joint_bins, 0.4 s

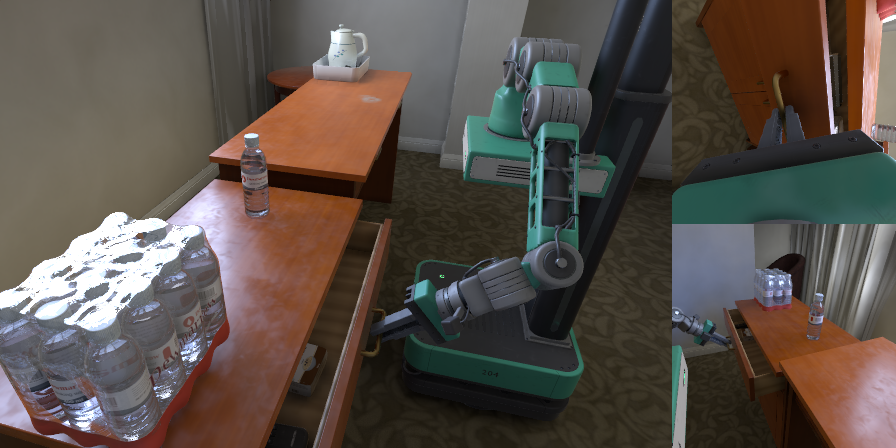R joints -91 84 12 42 59 27 -35, 313 561 612, 77 0 -64, 64 0 77, 10. Torso joints 446. Camera 268 1168 1228, 19 -83 -52, -97 -24 3

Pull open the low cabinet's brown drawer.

107 111 135 141 119 149 148 1 128
